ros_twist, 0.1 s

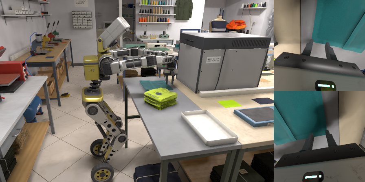R 576 -105 917, 0 0 -100, 100 -4 0, 40. L 583 90 917, 0 1 -100, -100 4 0, 40. Base. Camera -68 -1519 1457, 23 90 -38, 97 -24 2

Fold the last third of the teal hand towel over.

right_twist: {linear: {x: 0.000, y: -0.001, z: -0.028}, angular: {x: 0.00, y: 0.00, z: 0.00}}
right_gripper: {position: 0.040}
left_twist: {linear: {x: -0.001, y: -0.001, z: -0.029}, angular: {x: 0.00, y: 0.00, z: 0.00}}
left_gripper: {position: 0.040}
cmd_vel: {linear: {x: 0.000, y: 0.000}, angular: {z: 0.00}}
